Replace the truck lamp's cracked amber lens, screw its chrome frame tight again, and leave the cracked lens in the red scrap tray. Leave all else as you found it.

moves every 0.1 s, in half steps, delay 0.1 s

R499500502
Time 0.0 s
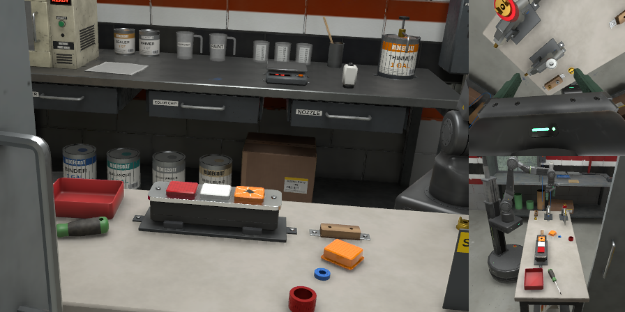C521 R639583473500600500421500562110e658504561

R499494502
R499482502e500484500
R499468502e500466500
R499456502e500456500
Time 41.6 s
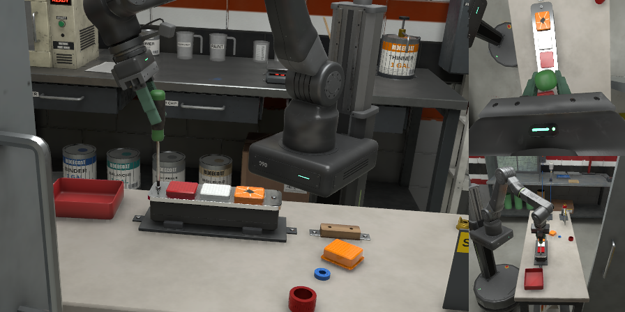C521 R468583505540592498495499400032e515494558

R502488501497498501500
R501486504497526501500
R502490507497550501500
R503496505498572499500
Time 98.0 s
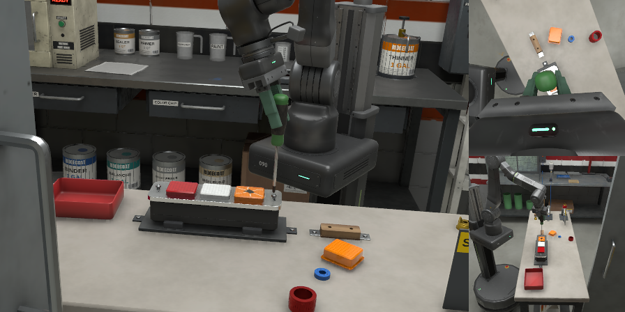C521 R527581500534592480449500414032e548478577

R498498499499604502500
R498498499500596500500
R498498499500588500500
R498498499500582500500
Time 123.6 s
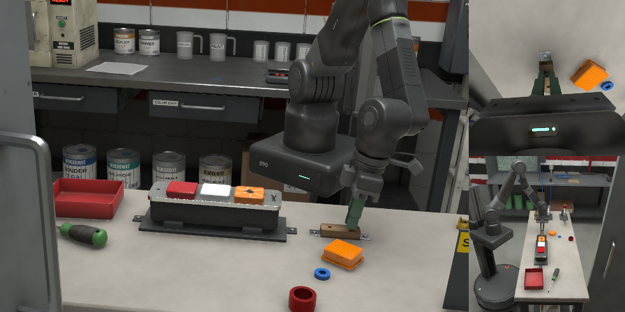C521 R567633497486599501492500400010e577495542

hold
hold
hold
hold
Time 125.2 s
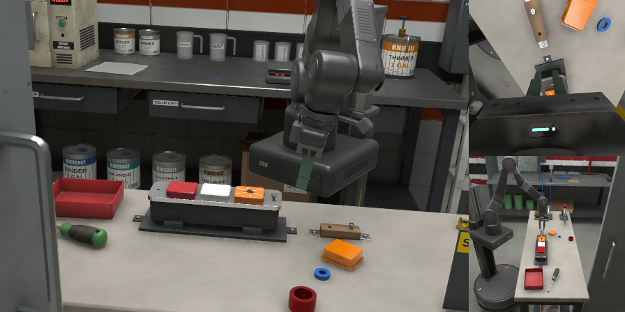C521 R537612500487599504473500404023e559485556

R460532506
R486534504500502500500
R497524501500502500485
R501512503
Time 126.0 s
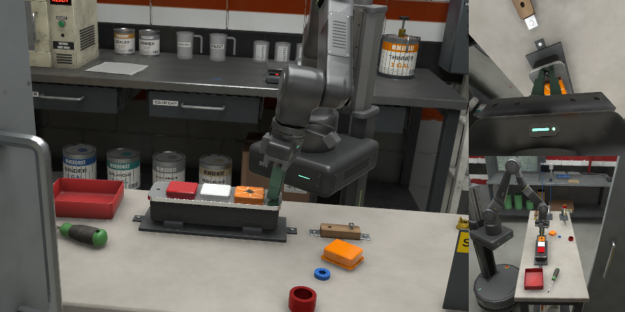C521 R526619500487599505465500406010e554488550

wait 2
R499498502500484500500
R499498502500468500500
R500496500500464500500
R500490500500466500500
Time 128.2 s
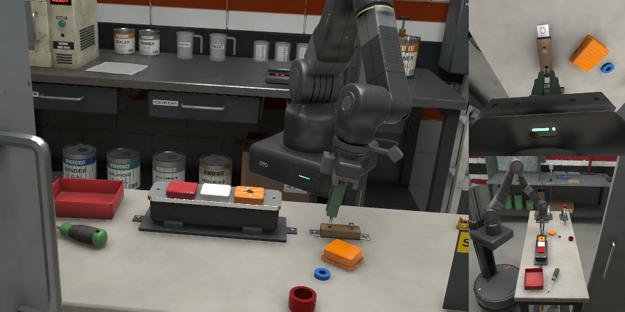C521 R556627498486599501492500400010e570491546

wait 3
R497504503
R497510503
R499510502
R499508502
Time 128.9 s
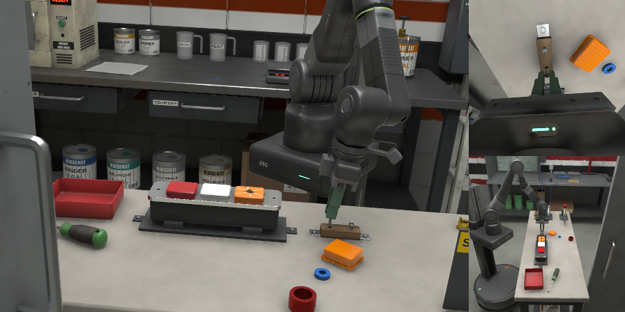C521 R556628498486599501492500400010e570491546

R499508502
R499508504
hold
hold
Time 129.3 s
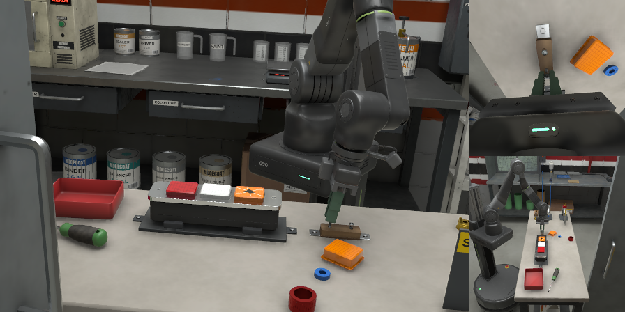C521 R556630498486599501492500400010e570493544

hold
R499504502
R499508502
R499510502
R499510502
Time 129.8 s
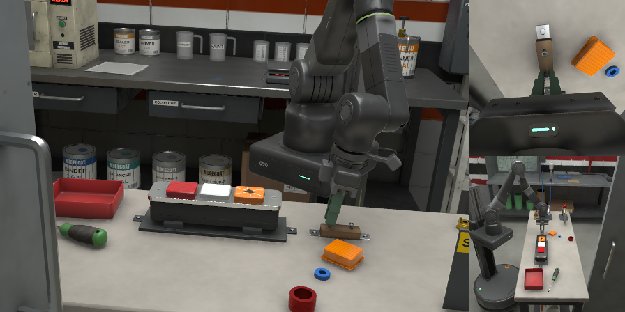C521 R556631498486599501492500400010e571493543

R499508502
hold
hold
R497498503498500499513
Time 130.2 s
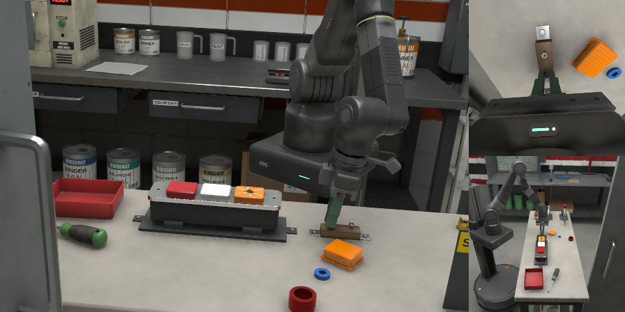C521 R556633498486599501492500400010e571494542

hold
hold
hold
hold
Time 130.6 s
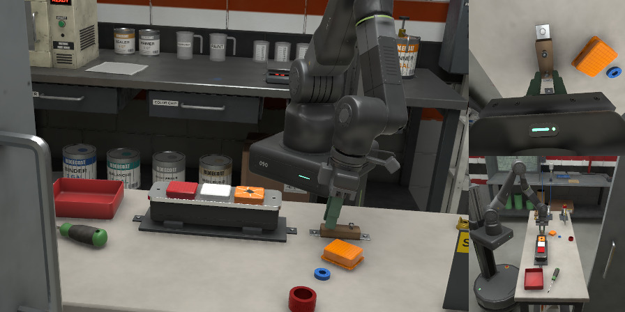C521 R556633498486599501492500400023e571494542

hold
R499478502
R499454502
R497428501
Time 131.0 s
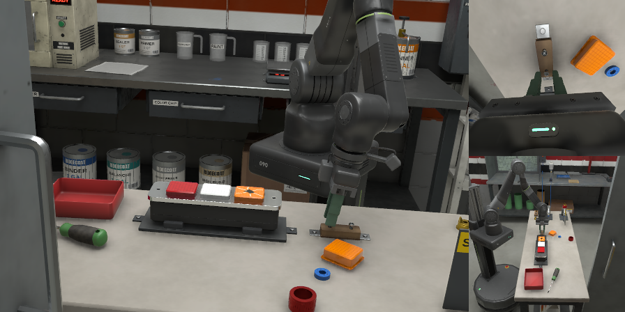C521 R556630498486599501492500400023e570493543

R489416503501500503540
R463418505501500509540
R432432508501500515540
R402460510502500520540
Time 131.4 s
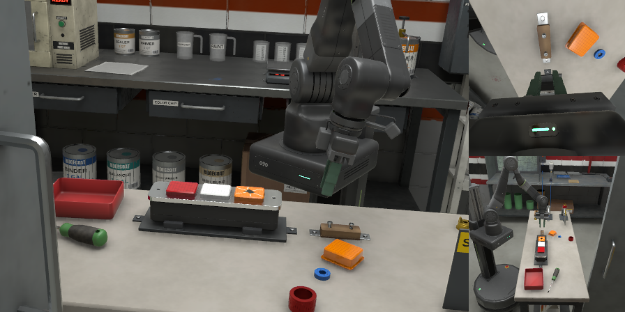C521 R550613498482598501492500400023e567485556

R381484510501500523540
R373496509502500526540
R372498511502500526540
R379498511502500526540
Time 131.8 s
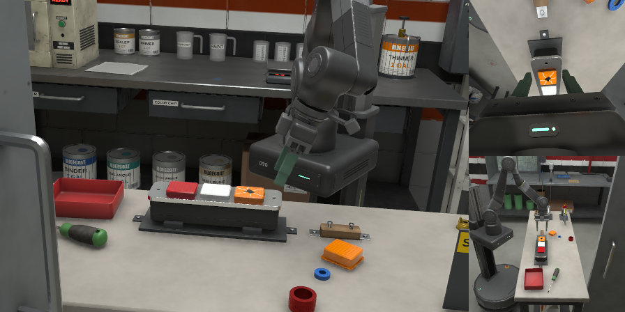C521 R525609500466594503492500400071e560484557

R389498510500500525522
R417498509500498519500
R447498508500500513500
R473500504500500506500
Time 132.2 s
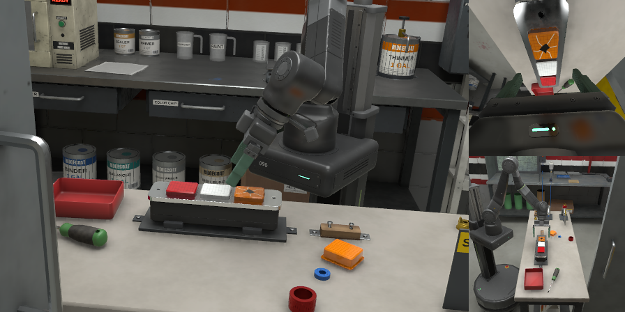C521 R504608502452588504493500400104e552486554

hold
hold
hold
hold
R487516502
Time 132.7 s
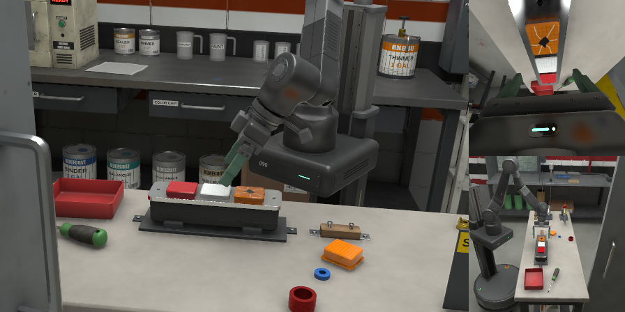C521 R502608502450587504493500400104e551486553

R472532503
R470542503
R478540503
R489536503
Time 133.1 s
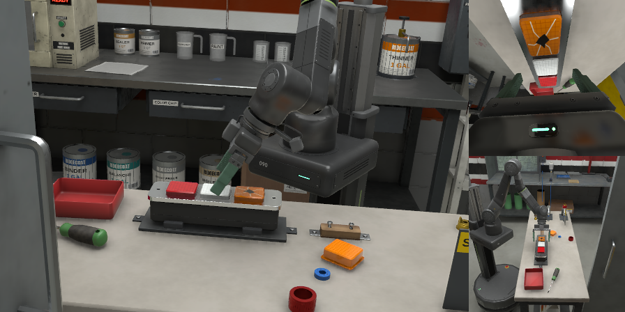C521 R497614503450587504493500400104e547489549

R497528503
R501516503
hold
hold
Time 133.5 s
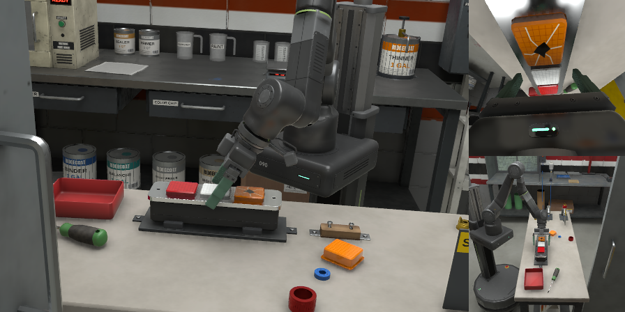C521 R496621503450587504493500400104e545493544

R499498502500500500460
R499498502500500500460
R499498502500500500460
R501498503499500502460
R501498503499500502460
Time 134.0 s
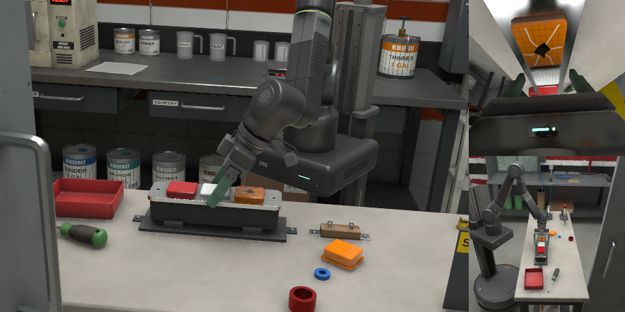C521 R495621503450587504493500400080e545493544

R501500503500500500490
R499500502500500500490
R499498502499500502490
hold
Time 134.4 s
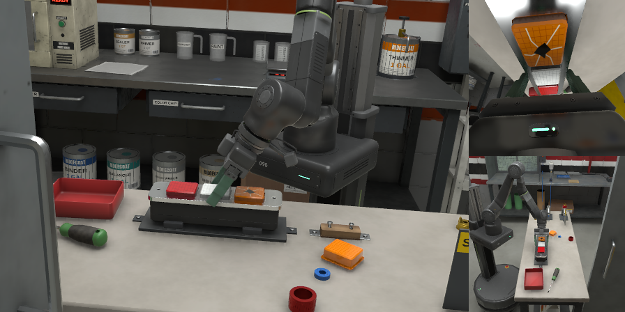C521 R496621503450587504493500400079e545493544

hold
R499500502500500500500
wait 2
R499494502
R499490502
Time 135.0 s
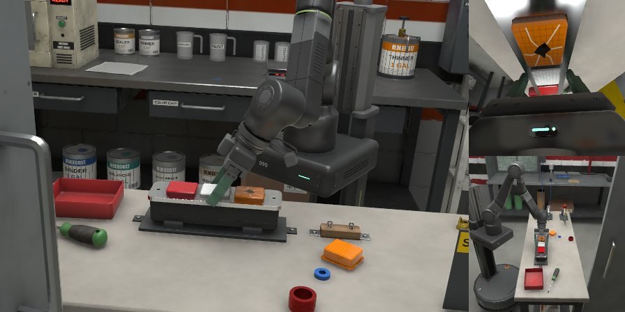C521 R495621503450587504493500400079e545493544

R501486503
R501482503
R501478503
R501474503
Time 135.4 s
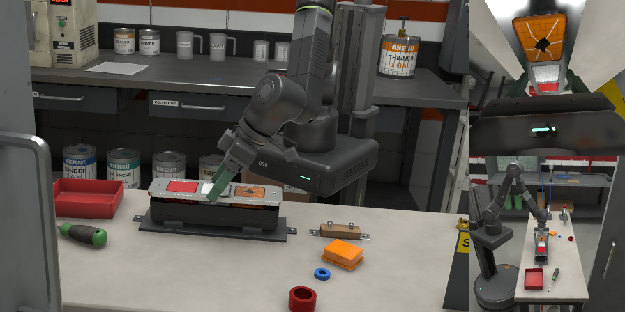C521 R496618503450587504493500400079e545491546

R499474502
R499476502
hold
R501494503
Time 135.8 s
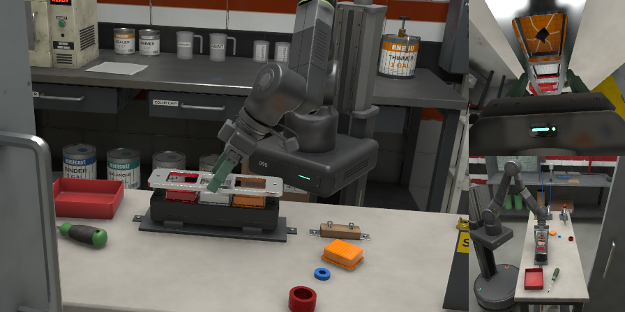C521 R496613503450587504493500400079e546489549

hold
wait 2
R499484491
R497474472
R493480439
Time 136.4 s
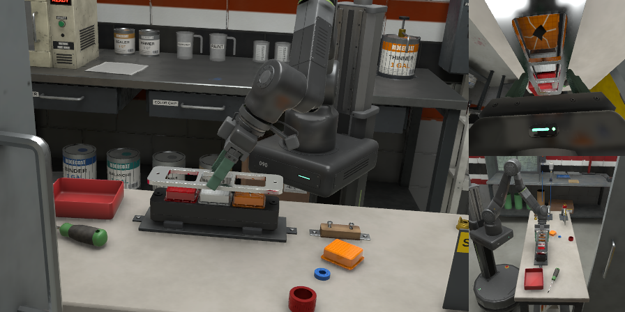C521 R495611501450587504493500400079e547489550

R490492406
R488500387
R490506389
R492532422
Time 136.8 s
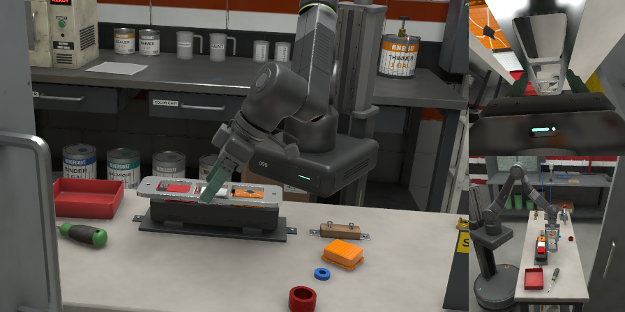C521 R493610480450587504492501400079e546494541

R495560458
R497576484
R499578497
R499568504
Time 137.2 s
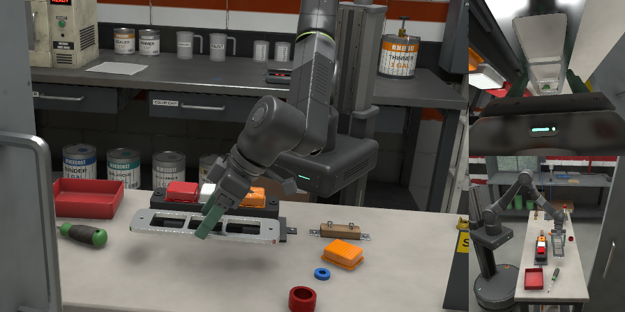C521 R492624471450587504493500400079e545505528

R501554504
R501536504
R501522503
R499516502
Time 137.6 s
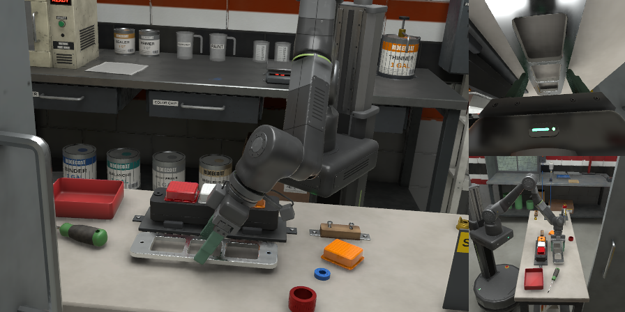C521 R492634471450587504493500400079e543512522

R499514502500500500525
R499508504
hold
hold
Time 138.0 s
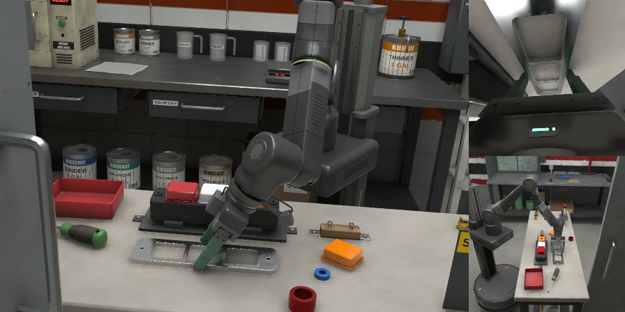C521 R492637471450587504493500400079e543514520

hold
hold
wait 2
R501480503
R501458503
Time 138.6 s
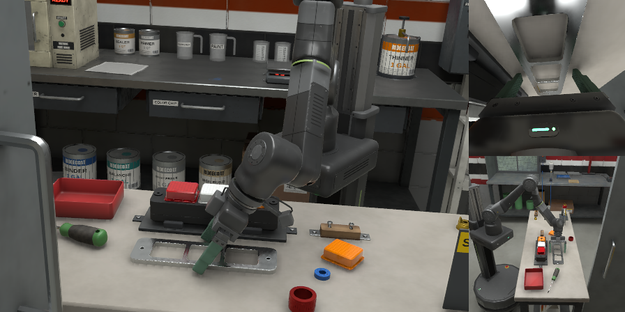C521 R492637471450587504493500400104e542514520

R499432502
R501418504
R507412511
R517416520499500502474
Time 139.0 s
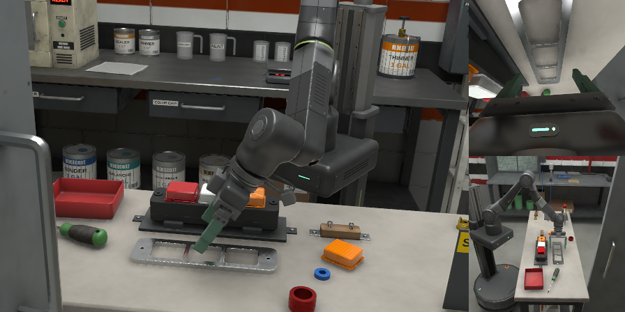C521 R492624471450587504493500400104e544507527

R535432541501500504500
R554448562500500506500
R566470576500500506500
R572488584500502506500
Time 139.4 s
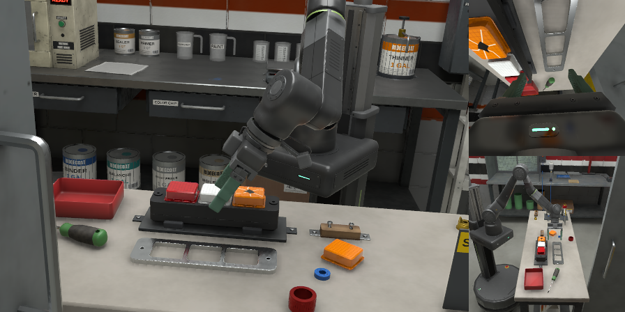C521 R500609479448585503493500400078e550495539

R570498582502502507500
R564500573503500505500
R547500557501500503500
R530498537501500503500
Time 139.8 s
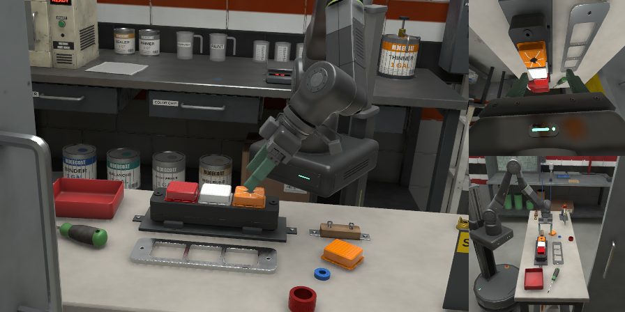C521 R515608496444582504493500400078e559488549

R513500519
hold
R499500502
hold
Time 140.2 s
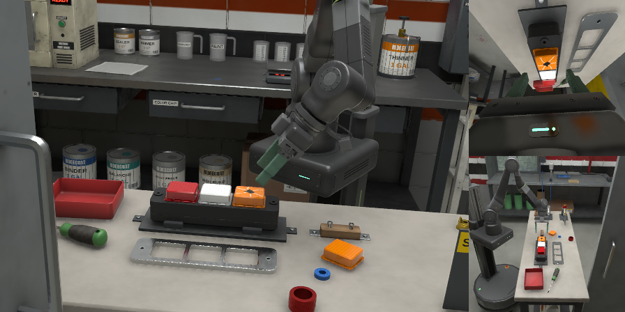C521 R519608501442582504493500400078e561487552

hold
hold
R484516503
R472534503
R470542503
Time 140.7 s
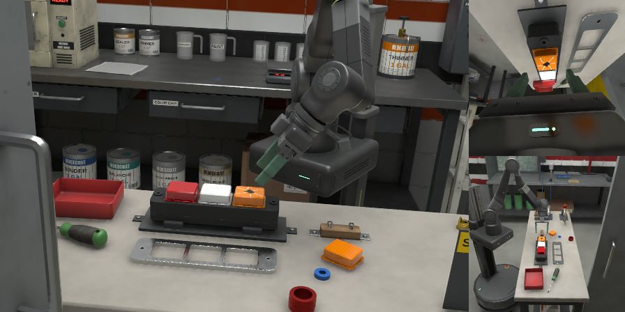C521 R518609501443582504493500400078e560488551

R478540503498500499500
R487536502
R495530503
R499516502
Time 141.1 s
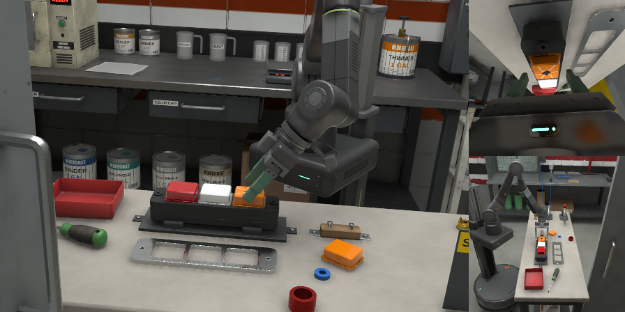C521 R513618501443582504493500400078e557492544

hold
hold
R499498504500500500496
hold
hold
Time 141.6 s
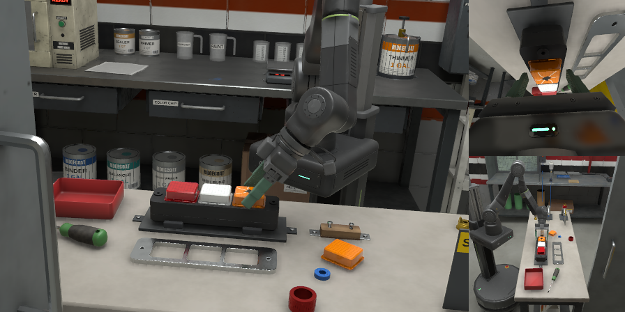C521 R513620501443582504493500400078e557493542

hold
R501498503500500500496
hold
R499498502500500500496
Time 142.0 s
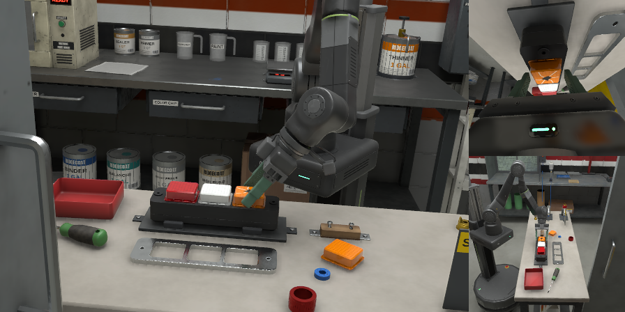C521 R513620501443582504493500400070e557493542

hold
R499500502500500500496
hold
R499498502498500499496
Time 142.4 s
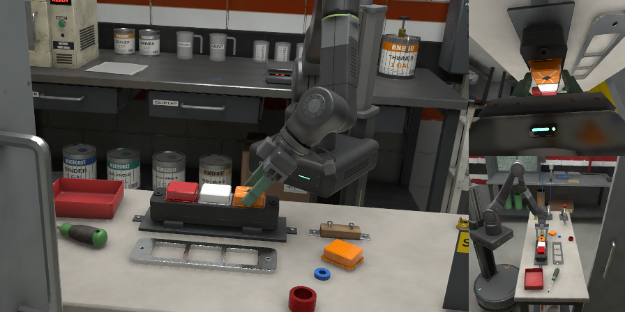C521 R513620501443582504493500400062e557493542

R499498502
R499498502500500500496
hold
R499500502500500500496
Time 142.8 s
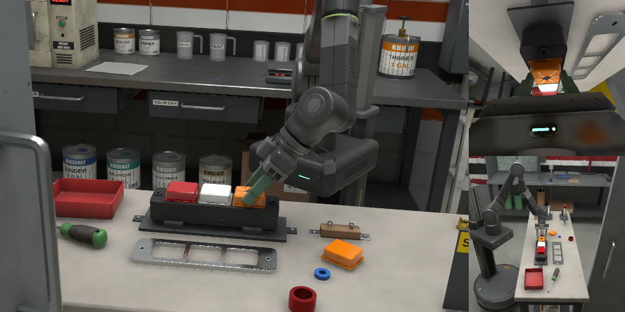C521 R513620501443582504493500400054e557493542

hold
R499500502500500500496
hold
R499500502500500500496
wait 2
R499480502
R497458501
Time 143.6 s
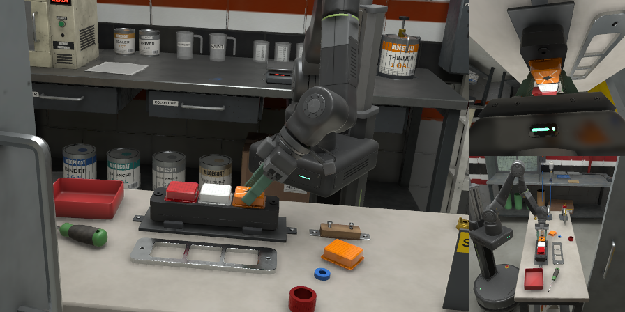C521 R513620501443582504493500400051e557493542

R484438505
R463434511500502500500
R427454516500506500500
R399482520499508502500
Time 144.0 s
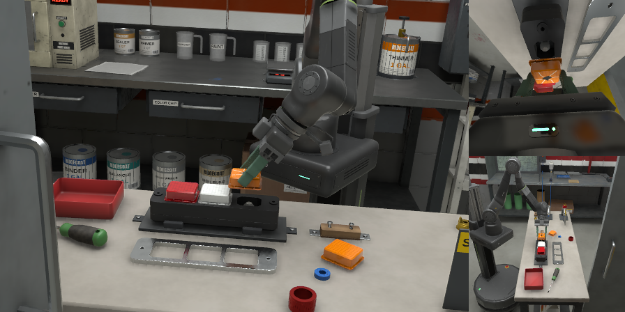C521 R509609502443582505492500400051e555487551

R386496522499508502500
R385498524499508502500
R385500524499508502500
R385500524500508500500
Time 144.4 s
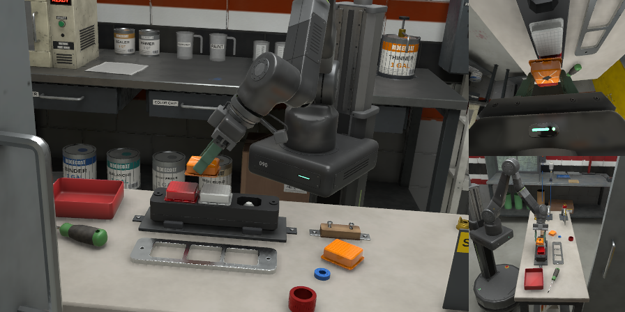C521 R485606506443582508486500401051e544487553

R385498524500508500500
R387500524499510502500
R387500524499510502500
R388500522499508502500
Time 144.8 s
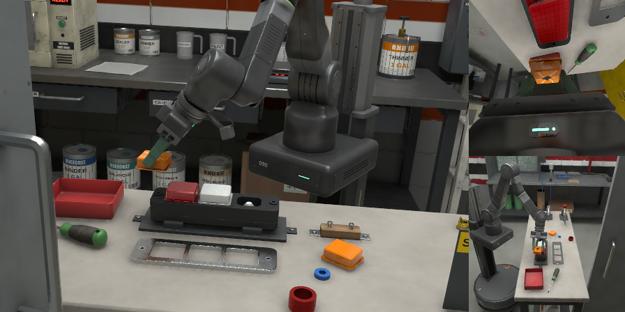C521 R460607512444582512479500402051e530491552

R386498522499508502500
R390502523499508502500
R403520521500506500500
R423536517500506500500
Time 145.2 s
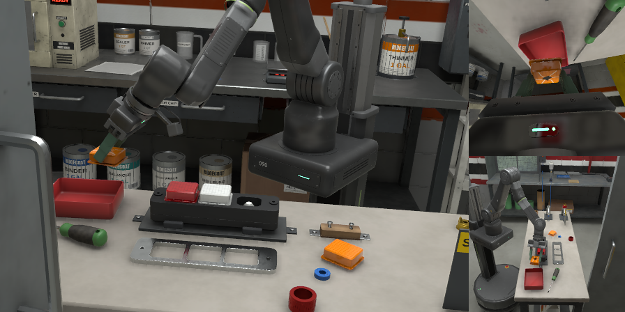C521 R435607516445582515473500404051e517496552

R457542509
R487538502
R502522501
hold
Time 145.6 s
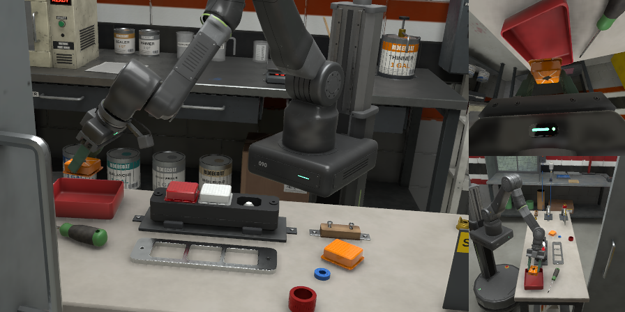C521 R424615519446582517470500404051e507503549

hold
hold
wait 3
R504498499
hold
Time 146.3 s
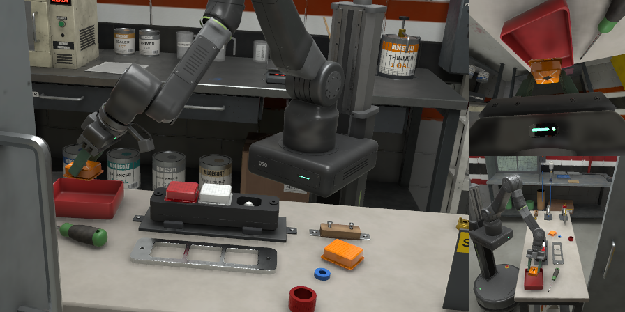C521 R424616519445582517471500404051e507504549

hold
R502498501
hold
R502502501
R499514502
R499532504
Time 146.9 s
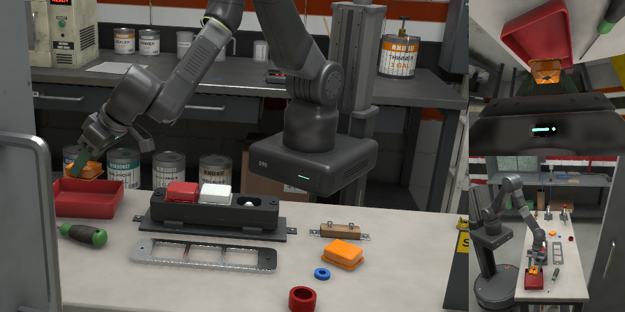C521 R424616518445582517471500404051e507504548

R499550504
R499562502
R499554502
R501540503
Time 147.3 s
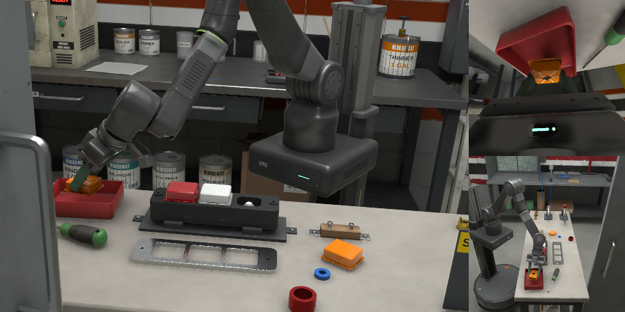C521 R424627519446582517470500404051e503510545

R504526501
R504516501499500502515
R502506501
hold
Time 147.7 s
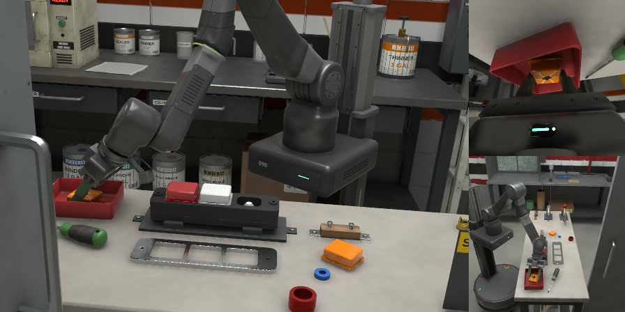C521 R424634519445582517470500404051e500514543

hold
hold
hold
hold
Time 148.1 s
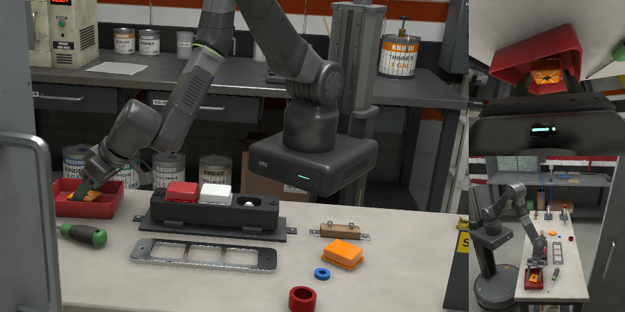C521 R424634519445582517470500404066e500514543

hold
R502476501
R502450501
R504424501500502500500
R511410499500506500506
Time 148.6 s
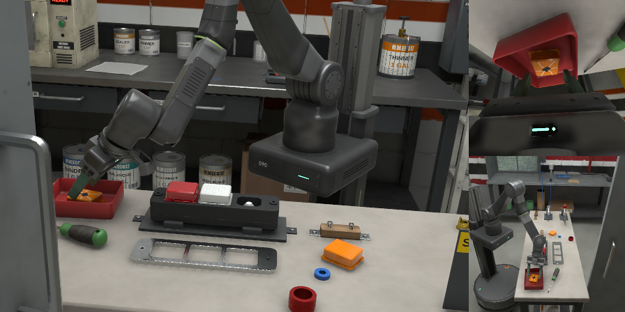C521 R424627519445582517470500405066e502511545

R535414495500524500500
R560432490502546501500
R581460484502562501500
R592486482500570500500
